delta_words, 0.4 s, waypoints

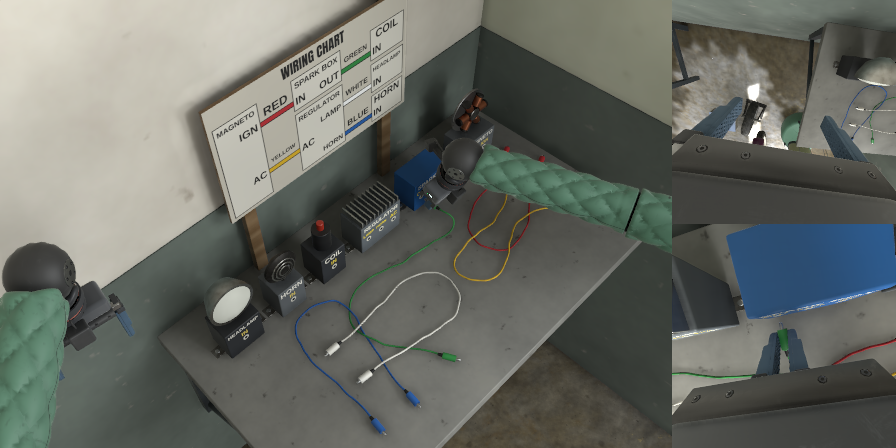R 156 1240 1021, -23 94 25, 73 0 68, 12. L -432 937 498, 0 100 0, 80 0 60, 110. Base. Camera 1288, -4 79 61, 100 6 0

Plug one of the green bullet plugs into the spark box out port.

R up 2 away 1 tipaway 0 close 12 L right 1 up 1 near 1 tipaway 0
